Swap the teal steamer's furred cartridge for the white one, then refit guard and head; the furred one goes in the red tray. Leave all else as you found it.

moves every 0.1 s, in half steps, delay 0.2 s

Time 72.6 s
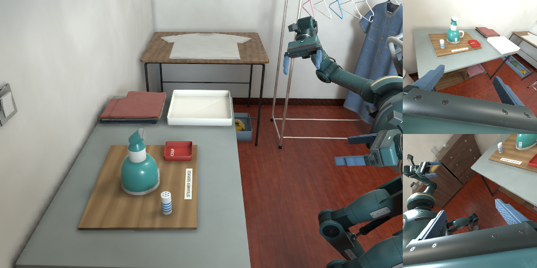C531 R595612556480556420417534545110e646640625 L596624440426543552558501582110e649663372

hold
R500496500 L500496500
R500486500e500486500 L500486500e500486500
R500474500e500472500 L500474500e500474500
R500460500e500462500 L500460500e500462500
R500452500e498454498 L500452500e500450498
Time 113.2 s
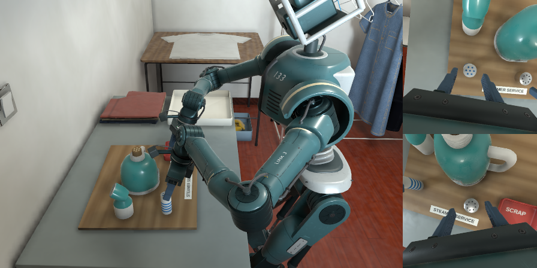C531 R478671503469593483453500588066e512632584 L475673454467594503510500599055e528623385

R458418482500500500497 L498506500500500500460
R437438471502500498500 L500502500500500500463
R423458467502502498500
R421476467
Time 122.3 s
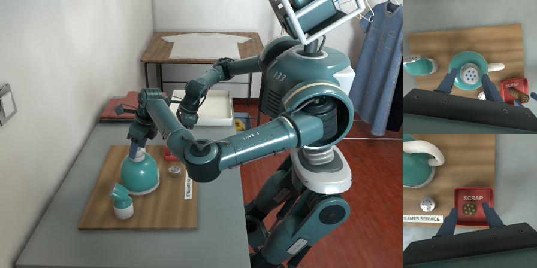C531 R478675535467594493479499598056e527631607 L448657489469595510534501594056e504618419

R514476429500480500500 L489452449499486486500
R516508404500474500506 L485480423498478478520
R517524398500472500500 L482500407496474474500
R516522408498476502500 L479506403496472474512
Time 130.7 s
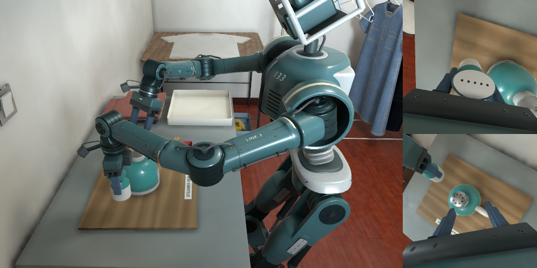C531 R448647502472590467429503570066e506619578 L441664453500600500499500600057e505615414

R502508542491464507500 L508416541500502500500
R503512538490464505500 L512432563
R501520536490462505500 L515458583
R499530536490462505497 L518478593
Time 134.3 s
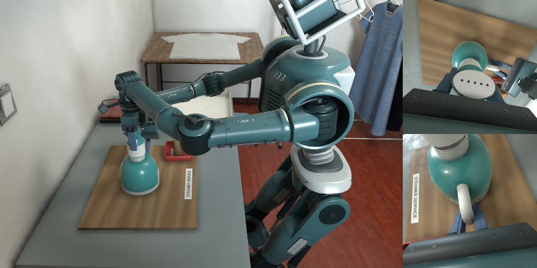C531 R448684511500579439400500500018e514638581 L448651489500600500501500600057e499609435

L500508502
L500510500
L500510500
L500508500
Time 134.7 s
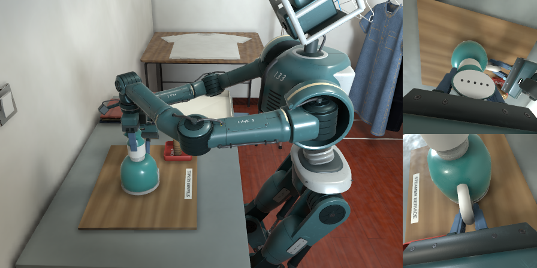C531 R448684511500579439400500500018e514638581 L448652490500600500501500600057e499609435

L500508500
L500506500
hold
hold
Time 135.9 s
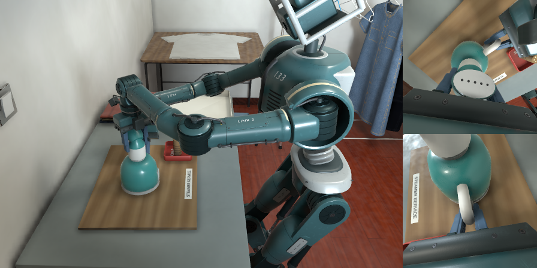C531 R448684511500579439400500500018e514638581 L448654490500600500584500554057e499609434

L498506500500610502500
L498506500502610502500
L498506500502610502500
L498506500502610504500
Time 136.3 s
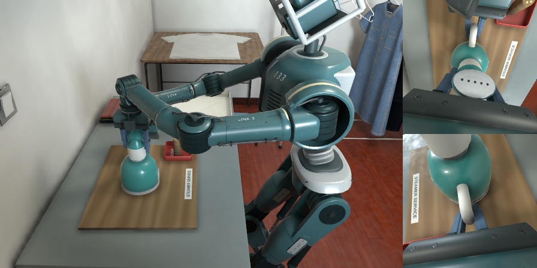C531 R448684511500579439400500500018e514638581 L448654490501600500598499479057e499608434

L498506500502610504500
L498506500502610504500
L496506500504610504500
L496506500504602504500
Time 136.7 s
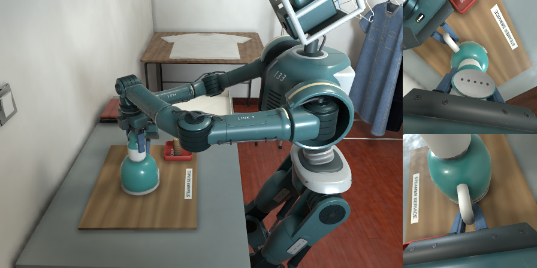C531 R448684511500579439400500500018e514638581 L449654490501600499554499416057e499606434

L496506500504566502500
L496504500504526502500
hold
hold
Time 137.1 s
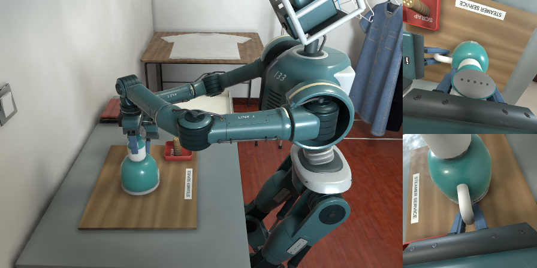C531 R448684511500579439400500500018e514638581 L449654489501600498498498400057e499606435

hold
L496506502504500502533
hold
L498504500504498502500
L500498500504496500500
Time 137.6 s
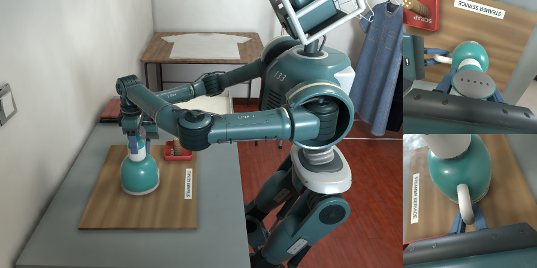C531 R448684511500579439400500500018e514638581 L448655490500600499498499400062e499606434

L500496500502490500500
L498498500500454500500
L500498500500416500500
L500500500500398498500
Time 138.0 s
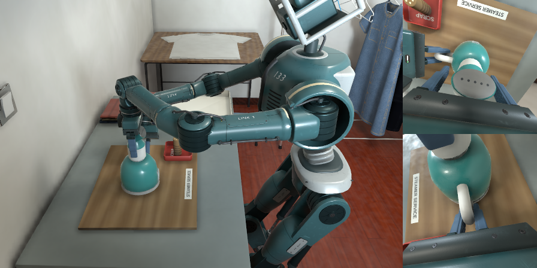C531 R448684511500579439400500500018e514638581 L448655490500600500505500400090e499606434

L500500500500394498500e498510504
L500500500500394498500
L500500500500394498500
L500500500498392498500
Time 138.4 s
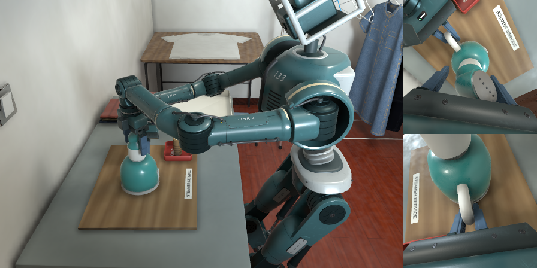C531 R448684511500579439400500500018e514638581 L448654490500600501571500429090e499607434

L500502500498392498500
L500502500500394500500
L500500500500394500500
L500500500500394498500
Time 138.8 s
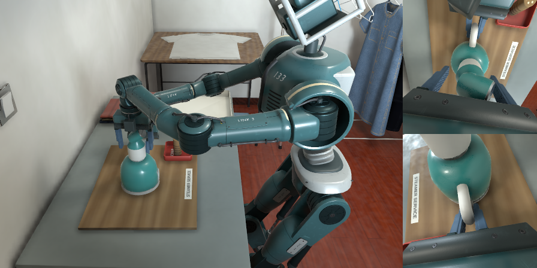C531 R448684511500579439400500500018e514638581 L448654490500600500600500499090e499608434

L500500500500392498500
L500500500498392498500
L500500500498394498460
L500500500500394500460e500512502
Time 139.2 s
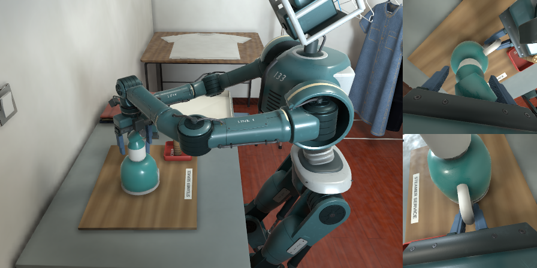C531 R448684511500579439400500500018e514638581 L448654490500600500572500570090e499609434

L500500500500400500460
L500500500500436500460
L498500500500476500460
L498500500500496500460
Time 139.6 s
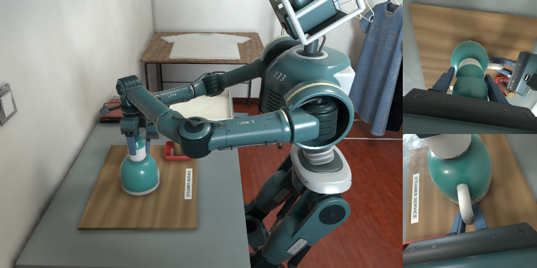C531 R448684511500579439400500500018e514638581 L448654489500600500507500600062e499611434

L500500500500508500490
L500500500500544500490
L500500500500584500490
L500502500500604500500
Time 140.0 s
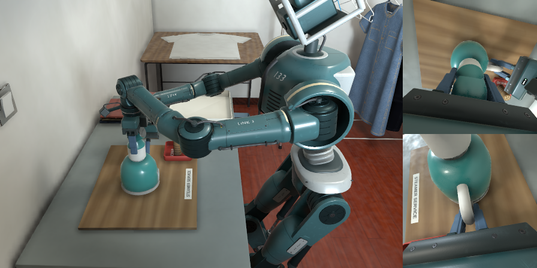C531 R448684511500579439400500500018e514638581 L448654490499600500508500600057e499611434

L498502500500608502500
L498502500500608502500
L498502500502608502500
L500502500502608502500
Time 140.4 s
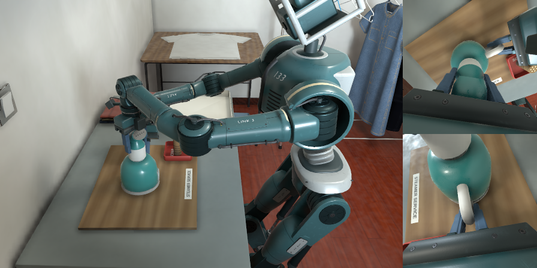C531 R448684511500579439400500500018e514638581 L448654490500600500573500568057e499609434

L500502500502608502500
L500502500502610502500
L500502502502610502500
L500502502502608502500
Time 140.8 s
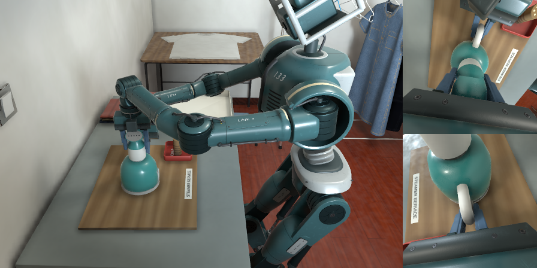C531 R448684511500579439400500500018e514638581 L448655490500600499600500496057e499608434

L500502502504608502500
L500502502504608502500
L500502502504608502500
L500502502504608502500
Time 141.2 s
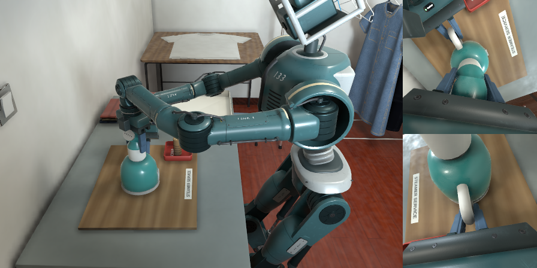C531 R448684511500579439400500500018e514638581 L448655489501600499568499426057e499607434

L500502502506602501500
L500502502506566501500
hold
hold
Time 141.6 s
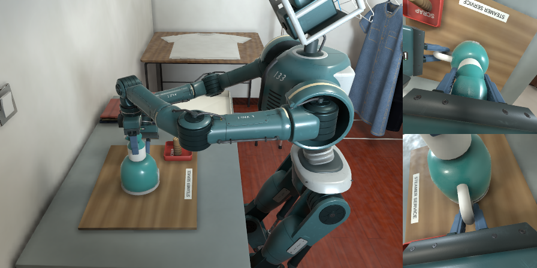C531 R448684511500579439400500500018e514638581 L448655489500600498501498400057e499606435

hold
hold
L500502502506500499533
hold
L498500500504498502500
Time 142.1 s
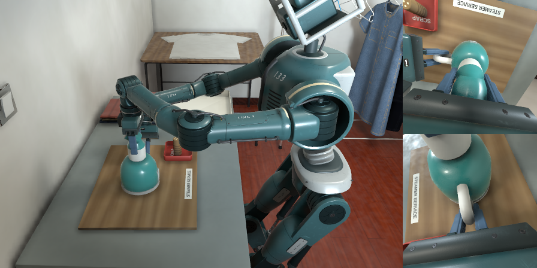C531 R448684511500579439400500500018e514638581 L448655490500600498496498400059e499606434

L498500500502496502500
L500500500500488500500
L500500498500454498500
L498500500500416498500
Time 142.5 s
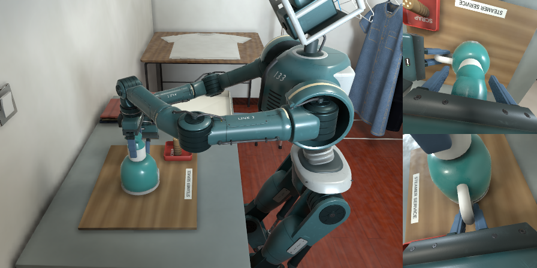C531 R448684511500579439400500500018e514638581 L448655490500600500498500400090e499606434

L498500500500396500500
L500500500500394500500e500508498
L500500500500394498500
L500500500500392498500
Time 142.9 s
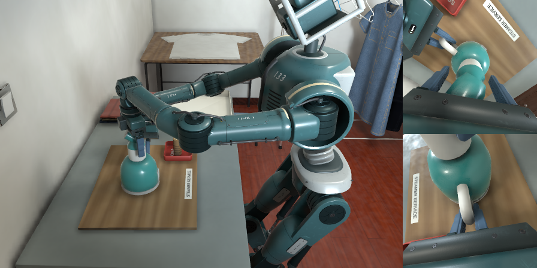C531 R448684511500579439400500500018e514638581 L448655490500600500555500416090e499607434

L500500500498392498500
L500500498498392498500
L500500500500392500500
L500500500500394500500
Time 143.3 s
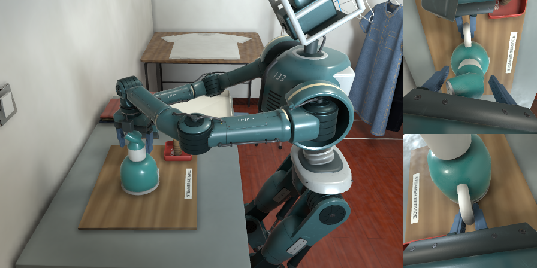C531 R448684511500579439400500500018e514638581 L448655490500600500598500479090e499608434

L500500500500394498500
L500500500500392498500e500512504
L500500500500392498500
L500502500498392498460
